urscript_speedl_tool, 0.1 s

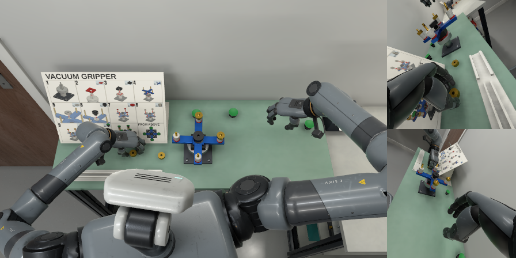R 292 930 489, 0 100 1, -86 0 50, 36, tips 17 21 123, 26 73 125, 6 73 125, -13 40 67. L -231 1119 463, 0 100 -1, -94 0 -34, 31, tips 17 -23 124, 26 -71 124, 6 -70 125, -13 -41 66. Camera 1141, 0 89 45, 100 0 0

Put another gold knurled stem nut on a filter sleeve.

speedl(in_tool([0.000, 0.000, 0.000, 0.00, 0.00, 0.00]), a=5) # right
rq_move(160) # right
set_thumb([0.000, 0.000, 0.000]) # right
set_index([0.000, 0.000, 0.000]) # right
set_middle([0.000, 0.000, 0.000]) # right
set_ring([0.000, 0.000, 0.000]) # right
speedl(in_tool([0.003, -0.002, 0.006, 0.00, 0.00, 0.00]), a=5) # left
rq_move(194) # left
set_thumb([0.000, -0.018, 0.000]) # left
set_index([-0.002, 0.023, 0.000]) # left
set_middle([0.000, 0.024, 0.000]) # left
set_ring([0.000, 0.000, 0.000]) # left
